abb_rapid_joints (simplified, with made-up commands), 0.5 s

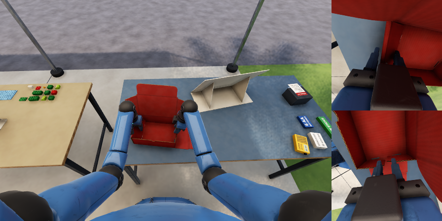R joints -13 16 87 11 -98 -69, 529 -65 863, 4 21 -98, 99 -10 2, 27. L joints -4 17 81 3 -94 -3, 552 174 832, 6 -6 -100, -11 -99 5, 43. Torso joints 718. Base. Head 0 54. Camera 100 -1 1634, 59 0 -81, 0 -100 0
T_ROB_R: MoveAbsJ [-13.4,16.1,87.1,11.1,-98.2,-68.8], v10, fine, tool0;
T_ROB_R: g_MoveTo 27.3;
T_ROB_L: MoveAbsJ [-3.6,16.8,81.3,3.0,-94.4,-2.5], v10, fine, tool0;
T_ROB_L: g_MoveTo 43.1;
Set_torso [717.5];
Set_base [0.0,0.0,0.0];
Set_head [-0.1,54.0];

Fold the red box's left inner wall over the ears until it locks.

T_ROB_R: MoveAbsJ [-13.3,16.2,86.2,11.2,-98.0,-68.9], v10, fine, tool0;
T_ROB_R: g_MoveTo 28.0;
T_ROB_L: MoveAbsJ [-4.0,16.6,76.5,0.1,-89.2,-2.5], v80, fine, tool0;
T_ROB_L: g_MoveTo 41.8;
Set_base [-0.1,0.1,0.0];
Set_head [0.0,54.0];
